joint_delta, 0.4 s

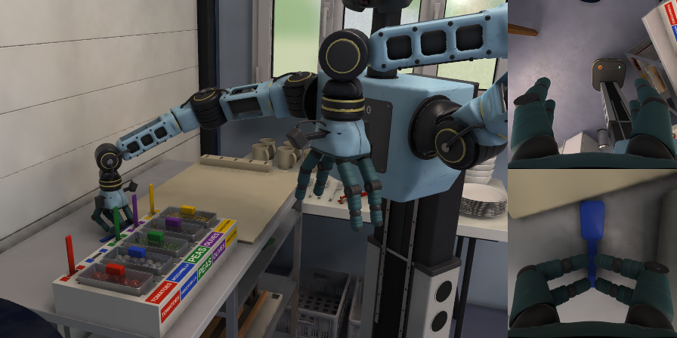R joints 70 60 -96 52 -83 66 54, 494 -530 11, 0 0 -100, -45 89 0, 4, tips 19 -10 109, 19 10 108, -19 10 109, -19 -10 109. L joints -10 131 33 126 -47 80 -42, 347 220 338, 0 0 -100, 0 -100 0, 112, tips 19 66 131, 19 -66 131, -19 -66 131, -19 66 131. Torso joints 783. Base. Camera 805 739 619, -49 -81 -32, -86 51 1

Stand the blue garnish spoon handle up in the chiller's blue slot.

R485485502477507488486511t500495501i500506500m500506501r500494500 B500500500
